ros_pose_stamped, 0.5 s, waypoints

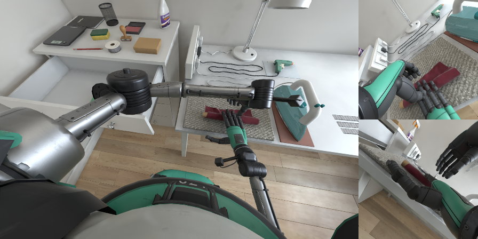R 392 -158 -21, 47 9 -88, 86 18 48, 95, tips 118 39 41, 26 145 96, 4 153 102, -18 145 97, -40 125 83. L 456 -179 98, -3 -4 -100, -100 4 3, 44, tips 15 -17 124, 21 -76 125, 4 -76 125, -12 -76 122, -28 -79 109. Base. Camera 125 13 533, 48 10 -87, 17 -99 -2
right_pose: {position: {x: 0.3925, y: -0.1581, z: -0.0214}, orientation: {x: 0.612, y: 0.751, z: 0.191, w: 0.160}}
right_gripper: {position: 0.0949}
right_thumb: {thumb_x: 0.1182, thumb_y: 0.0391, thumb_z: 0.0410}
right_index: {index_x: 0.0263, index_y: 0.1446, index_z: 0.0956}
right_middle: {middle_x: 0.0043, middle_y: 0.1534, middle_z: 0.1020}
right_ring: {ring_x: -0.0182, ring_y: 0.1453, ring_z: 0.0973}
right_little: {little_x: -0.0402, little_y: 0.1248, little_z: 0.0831}
left_pose: {position: {x: 0.4564, y: -0.1789, z: 0.0976}, orientation: {x: 0.693, y: -0.720, z: 0.003, w: 0.026}}
left_gripper: {position: 0.0438}
left_thumb: {thumb_x: 0.0152, thumb_y: -0.0174, thumb_z: 0.1240}
left_index: {index_x: 0.0210, index_y: -0.0762, index_z: 0.1251}
left_middle: {middle_x: 0.0039, middle_y: -0.0762, middle_z: 0.1250}
left_ring: {ring_x: -0.0125, ring_y: -0.0763, ring_z: 0.1219}
left_little: {little_x: -0.0277, little_y: -0.0786, little_z: 0.1090}
base: {forward: 0.0000, left: 0.0000, turn_left: 0.000}

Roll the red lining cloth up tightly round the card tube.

right_pose: {position: {x: 0.3645, y: -0.1587, z: -0.0228}, orientation: {x: 0.613, y: 0.752, z: 0.189, w: 0.156}}
right_gripper: {position: 0.0939}
right_thumb: {thumb_x: 0.1182, thumb_y: 0.0394, thumb_z: 0.0410}
right_index: {index_x: 0.0266, index_y: 0.1431, index_z: 0.0975}
right_middle: {middle_x: 0.0043, middle_y: 0.1527, middle_z: 0.1024}
right_ring: {ring_x: -0.0181, ring_y: 0.1452, ring_z: 0.0975}
right_little: {little_x: -0.0399, little_y: 0.1230, little_z: 0.0853}
left_pose: {position: {x: 0.4473, y: -0.2604, z: 0.0792}, orientation: {x: 0.692, y: -0.720, z: 0.027, w: 0.049}}
left_gripper: {position: 0.0441}
left_thumb: {thumb_x: 0.0148, thumb_y: -0.0173, thumb_z: 0.1240}
left_index: {index_x: 0.0210, index_y: -0.0762, index_z: 0.1253}
left_middle: {middle_x: 0.0040, middle_y: -0.0766, middle_z: 0.1248}
left_ring: {ring_x: -0.0125, ring_y: -0.0766, ring_z: 0.1220}
left_little: {little_x: -0.0279, little_y: -0.0780, little_z: 0.1092}
base: {forward: 0.0000, left: 0.0001, turn_left: 0.000}
